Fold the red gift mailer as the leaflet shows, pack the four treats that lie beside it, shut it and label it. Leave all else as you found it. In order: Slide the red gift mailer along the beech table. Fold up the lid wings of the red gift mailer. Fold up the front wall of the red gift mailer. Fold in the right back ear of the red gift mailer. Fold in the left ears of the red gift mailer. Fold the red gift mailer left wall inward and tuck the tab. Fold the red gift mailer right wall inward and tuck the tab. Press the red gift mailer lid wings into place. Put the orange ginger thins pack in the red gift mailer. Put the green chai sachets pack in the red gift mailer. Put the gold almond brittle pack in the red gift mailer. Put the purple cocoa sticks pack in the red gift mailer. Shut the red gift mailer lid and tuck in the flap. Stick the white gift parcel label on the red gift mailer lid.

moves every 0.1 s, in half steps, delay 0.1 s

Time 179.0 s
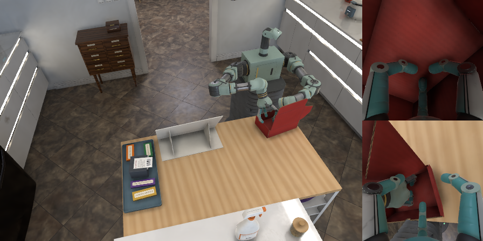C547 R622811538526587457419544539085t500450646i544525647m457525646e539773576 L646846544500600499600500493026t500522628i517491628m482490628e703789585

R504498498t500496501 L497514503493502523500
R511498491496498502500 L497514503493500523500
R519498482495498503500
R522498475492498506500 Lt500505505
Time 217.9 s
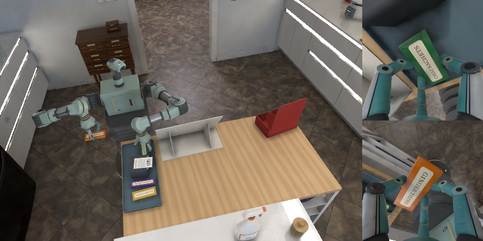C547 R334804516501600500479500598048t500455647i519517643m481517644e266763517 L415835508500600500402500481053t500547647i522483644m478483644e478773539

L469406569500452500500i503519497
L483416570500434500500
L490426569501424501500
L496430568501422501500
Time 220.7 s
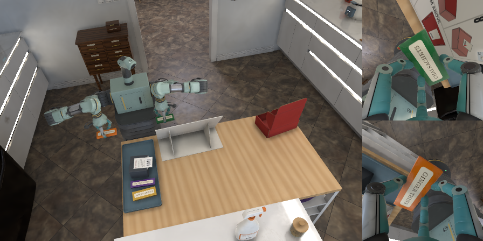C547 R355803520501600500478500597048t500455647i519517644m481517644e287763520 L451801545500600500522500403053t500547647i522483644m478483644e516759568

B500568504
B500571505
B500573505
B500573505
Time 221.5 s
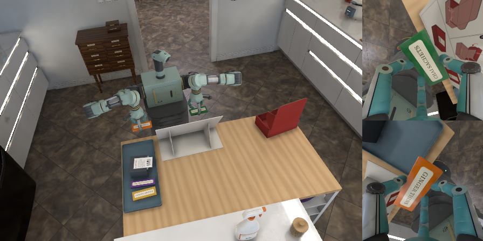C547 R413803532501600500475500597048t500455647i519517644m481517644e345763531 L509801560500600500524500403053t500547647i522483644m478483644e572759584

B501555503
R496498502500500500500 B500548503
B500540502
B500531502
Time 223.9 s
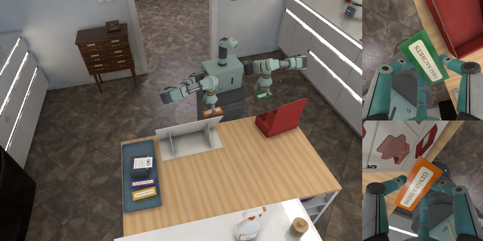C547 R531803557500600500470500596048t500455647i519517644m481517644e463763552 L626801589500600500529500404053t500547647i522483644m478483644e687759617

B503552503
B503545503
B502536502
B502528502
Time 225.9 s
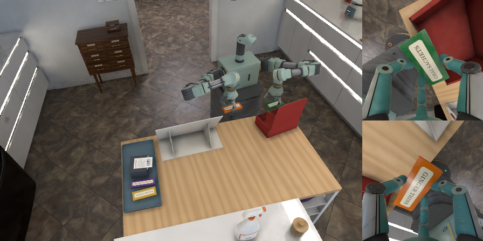C547 R562803564500600500469500595048t500455647i519517644m481517644e494763558 L638813573500600500535500406053t500547647i522483644m478483644e701764602

L522546402
L522566436
L515584468
L507596493500500500500
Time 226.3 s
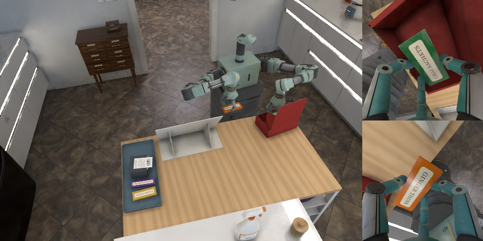C547 R562803564500600500469500595048t500455647i519517644m481517644e494763558 L640820556500600500535500406053t500547647i522483644m478483644e697768597

L501596501
L502578504
L500556503
L501528501
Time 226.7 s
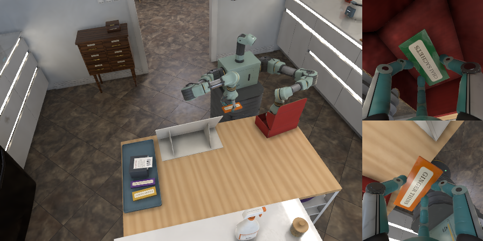C547 R562803564500600500469500595048t500455647i519517644m481517644e494763558 L641836555500600501535501406053t500547647i522483644m478483644e698778595

L500512503
hold
hold
hold
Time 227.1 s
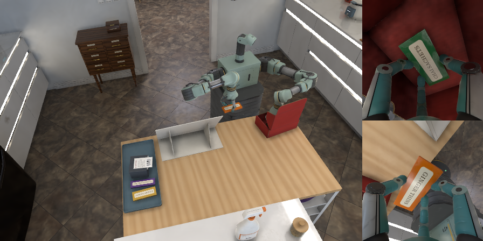C547 R562803564500600500469500595048t500455647i519517644m481517644e494763558 L641840555500600500535500406053t500547647i522483644m478483644e698781595

Lt500478495i500511499m499510499
Lt500492499i500504500m500503500
L500498503t500501500i501500500m499500500
Lt500502500i502500500m498500500
Lt500503500i504499500m496499500
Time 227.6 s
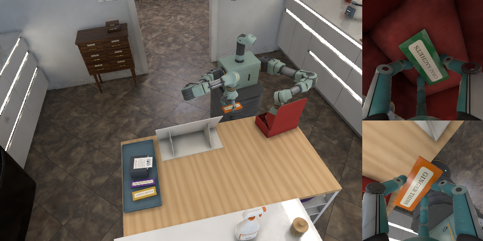C547 R562803564500600500469500595048t500455647i519517644m481517644e494763558 L641840555500600500535500406054t500548647i522482645m478482644e698781595

Lt500503500i505499500m495499500
Lt500510499i521492501m479491501
Lt500509500i520492502m480492502
Lt500504500i516494502m485494502
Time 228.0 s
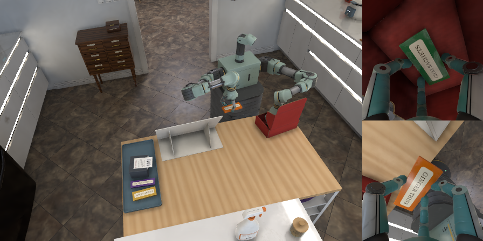C547 R562803564500600500469500595048t500455647i519517644m481517644e494763558 L641840555500600500535500406067t500554647i529480645m471480645e698781595

Lt500497501
Lt500494500m498500500
Lt500494500
Lm499500500
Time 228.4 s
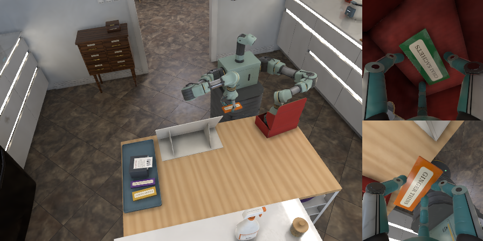C547 R562803564500600500469500595048t500455647i519517644m481517644e494763558 L641840555500600500535500406090t500556647i544474647m456474647e698781595

L500482503
L500460503
L501422501
R507498504 L500390506
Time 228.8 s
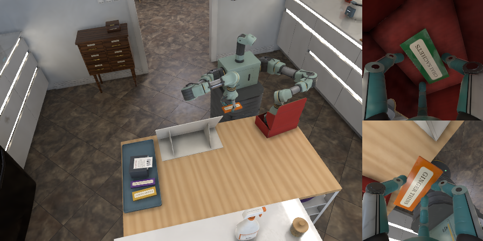C547 R562803564500600500469500595048t500455647i519517644m481517644e494763558 L641838555500600500535500406088t500552647i545474647m455474647e698779595

R546504508 L501376523
R590510513500498500500 L500384548
R626516518 L507418583500502500500
R641518518 L517450611500506500500
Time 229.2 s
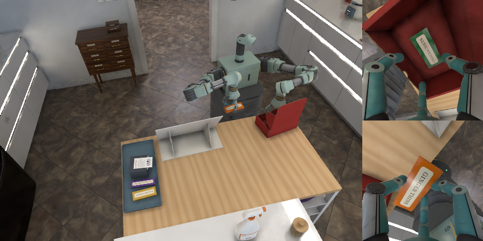C547 R567804564500600500469500595048t500455647i519517644m481517644e500763555 L640820558500600500535500406088t500552647i545474647m455474647e698767598

R643518519500498500500 L537472624500514500500
R641518518 L560474622500522500500
R639518518499496499500 L582472610500530500500
R639518518 L596470600501536501500
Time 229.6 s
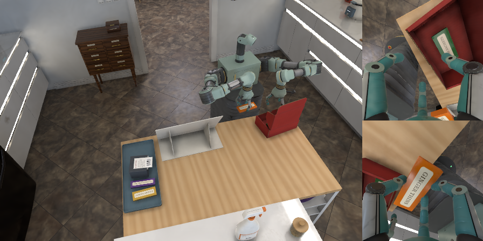C547 R590808567500600501468499595048t500455647i519517644m481517644e525762547 L645813576500600499529499404088t500552647i545474647m455474647e707763608

R639520518499496499500 L596470590503540500500
R638520515 L590472579503542500500
R638520510 L563478558501546499500
R633518497499498499500 L538482539501546499500
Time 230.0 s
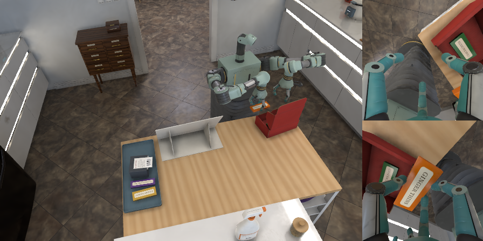C547 R614811570499600500466500594048t500455647i519517644m481517644e549763547 L661809591500600500508500400088t500552647i545474647m455474647e720762628

R618516466 L516486522501548499500
R596516433 L504488514501548499500
R568532416 L501490511500548500500
R543548418 L499490510500546500500
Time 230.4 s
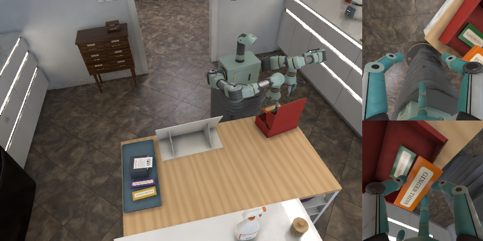C547 R635815566499600500465500594048t500455647i519517644m481517644e567763551 L667806597500600500481500402088t500552647i545474647m455474647e723761635

R519544445 L499492507500534500500
R507524471
hold
hold
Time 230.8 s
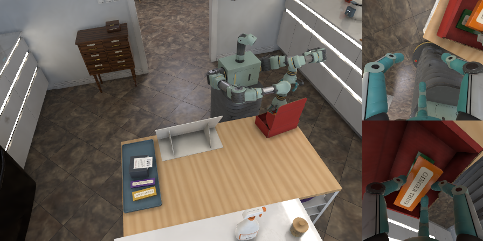C547 R641822555499600500465500594048t500455647i519517644m481517644e571767551 L667806598500600500460500408088t500552647i545474647m455474647e723761637

hold
hold
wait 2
R494496500 L494498500
hold
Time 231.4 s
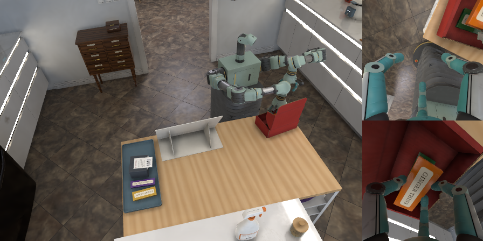C547 R641822555500600499465500594048t500455647i519517644m481517644e571767551 L667805598500600500460500408088t500552647i545474647m455474647e723761637

hold
hold
hold
R497524503 L497494503500516500500
R497550503 L499490507500530500500
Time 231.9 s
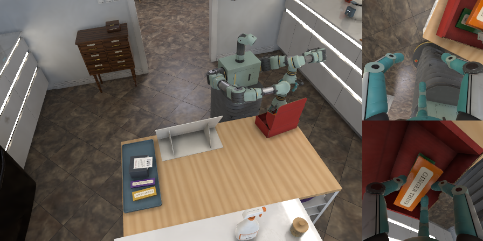C547 R641822555500600499465500594048t500455647i519517644m481517644e571767550 L667806597500600500460500408088t500552647i545474647m455474647e723761636

R496570502 L499488510500544500500
R496570502e501558487 L499488510500548500500
R496556502 L501490511500550500500
R497542503 L499490510499546499500
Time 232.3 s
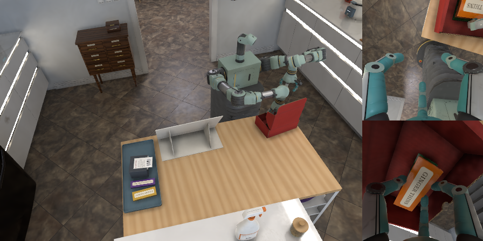C547 R641831555500600500465500594048t500455647i519517644m481517644e571774549 L667804599500600500442500418088t500552647i545474647m455474647e723760638

R499522501 L501492508499532499500
L498494506
L497496503500506500500
hold
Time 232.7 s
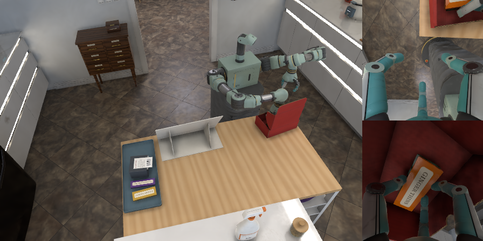C547 R641837555500600499465500594048t500455647i519517644m481517644e571778548 L667803600500600500426500432088t500552647i545474647m455474647e723759639

hold
hold
R496498502t500515497i498493498m501494499 L499496504500514500500
Rt500499500i499500500m501500500 L499492507500530500500
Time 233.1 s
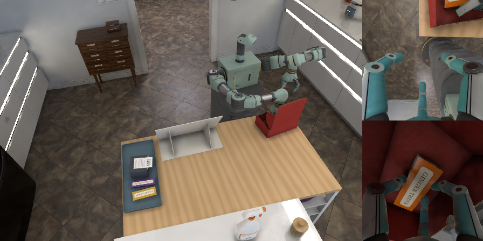C547 R641837555500600499465500594048t500455647i519517644m481517644e571778548 L667803600500600500426500433088t500552647i545474647m455474647e723759639

Rt500498500i501501500m499501500 L499490510500544500500
R499496501t500497500i503501500m497501500 L501488511500548500500
R499478501t500497500i505501500m496501500 L501490511500548500500
R499452501t500493500i514505502m486505502 L501490511500546500500
